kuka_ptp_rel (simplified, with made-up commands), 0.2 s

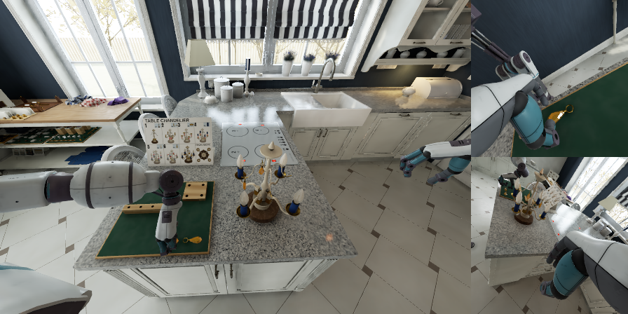R joints 79 70 -62 74 115 -81 -67, 665 -556 278, 0 0 -100, 38 93 -1, 46, tips 21 25 153, 30 91 154, 6 92 154. L joints 70 70 -90 119 102 -86 -116, 343 323 41, -1 0 -100, 95 31 -1, 22, tips 24 -29 133, 25 -87 135, 9 -54 93. Torso joints 556. Base. Head 13 40. Camera 129 18 697, 75 17 -64, 22 -98 0

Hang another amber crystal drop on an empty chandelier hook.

R: PTP_REL {A1 -0.08, A2 -0.11, A3 -0.07, A4 -0.16, A5 -0.02, A6 0.00, A7 -0.06}
R: GRIP(46.3)
L: PTP_REL {A1 0.47, A2 -0.81, A3 -2.39, A4 -1.28, A5 -0.60, A6 1.59, A7 -0.80}
L: GRIP(21.9)
